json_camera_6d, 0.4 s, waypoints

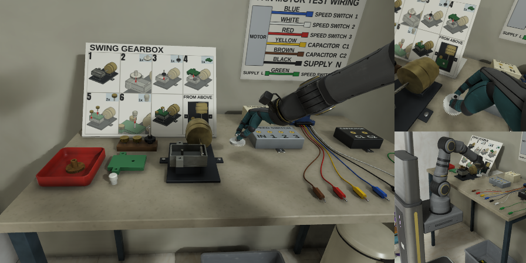R 113 9 608, -60 72 35, -4 -46 89, 1, tips 13 28 104, 13 48 105, 6 36 57. Base. Camera 1179, 4 -90 -42
{"arm": {"position": [0.113, 0.009, 0.608], "rotation": [-0.802, -0.515, -0.303, -0.038, -0.461, 0.886], "gripper": 0.001, "thumb": [0.013, 0.028, 0.104], "index": [0.013, 0.048, 0.105], "middle": [0.006, 0.036, 0.057]}, "base": [0.000, 0.000, 0.000]}

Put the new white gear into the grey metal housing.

{"arm": {"position": [0.054, -0.040, 0.546], "rotation": [-0.800, -0.492, -0.342, -0.094, -0.460, 0.883], "gripper": 0.000, "thumb": [0.014, 0.041, 0.099], "index": [0.015, 0.035, 0.100], "middle": [0.006, 0.036, 0.054]}, "base": [0.000, 0.000, 0.000]}
